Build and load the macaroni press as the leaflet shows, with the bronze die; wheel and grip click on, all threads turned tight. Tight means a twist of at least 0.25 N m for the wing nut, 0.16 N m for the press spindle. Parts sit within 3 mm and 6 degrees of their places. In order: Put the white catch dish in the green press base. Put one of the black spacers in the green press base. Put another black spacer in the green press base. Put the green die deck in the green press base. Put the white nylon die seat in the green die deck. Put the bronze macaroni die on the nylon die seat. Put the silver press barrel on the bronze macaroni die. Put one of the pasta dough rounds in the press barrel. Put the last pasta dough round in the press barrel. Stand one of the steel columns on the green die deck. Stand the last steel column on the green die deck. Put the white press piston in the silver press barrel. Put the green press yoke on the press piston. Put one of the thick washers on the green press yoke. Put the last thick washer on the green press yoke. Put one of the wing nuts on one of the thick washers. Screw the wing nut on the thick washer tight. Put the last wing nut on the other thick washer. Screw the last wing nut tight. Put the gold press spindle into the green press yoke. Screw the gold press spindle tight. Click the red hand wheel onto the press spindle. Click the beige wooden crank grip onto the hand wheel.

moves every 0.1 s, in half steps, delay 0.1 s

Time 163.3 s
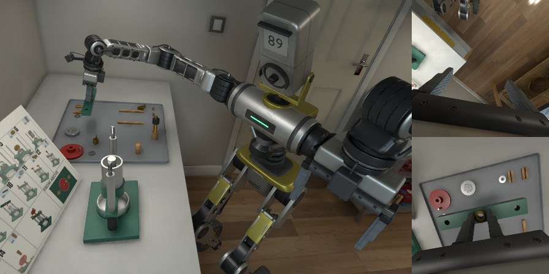C534 R410645492483598497481500598026e477607534 L568587326500600500569500428110e627557360

R552440395500498500500e478474460
R553442396e476468451
R552442398e477468447
R552442398e476468437
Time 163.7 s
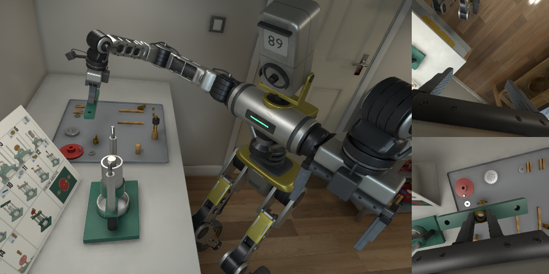C534 R421633470483598497480500598026e472602526 L568587326500600500569500428110e627557360

R550442399e479464432
R550442399
R550442399500498500500
R552442398e496448418
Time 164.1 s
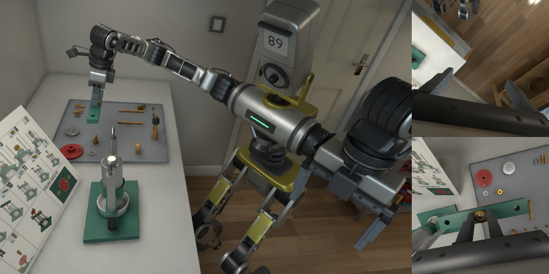C534 R432621449483598497480500598026e467595511 L568587326500600500569500428110e627558360

R553442399e510432424
R552442401e519428418
R549442401e526434414
R550442399499498501500e530444407
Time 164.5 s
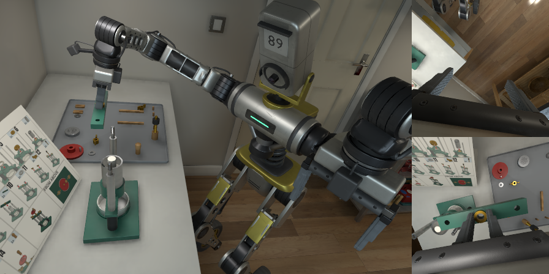C534 R443610427483599497479499598026e468582494 L568587326500600500569500428110e627557360

R550442399e542446405
R550446402e550452402
R547466408e547474410
R543496420e536492424
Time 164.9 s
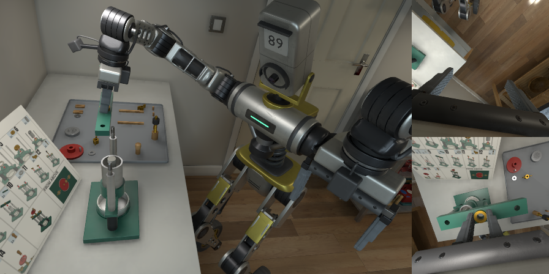C534 R453598406483598496479500598026e477571473 L568587326500600500569500428110e627557360

R525532448e512510461
R510550479e490518493
R502552496e481520510
R500538500e486514511
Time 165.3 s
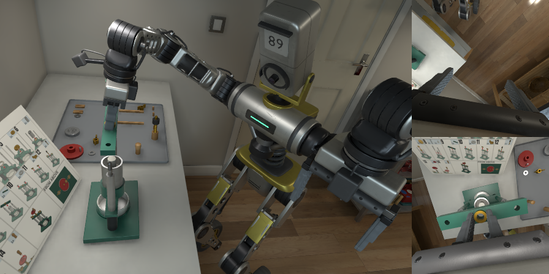C534 R459603393483598496478500598026e480572463 L568587326500600500569500428110e627558360

R501518501e493506507
Re498502504
hold
R501496501
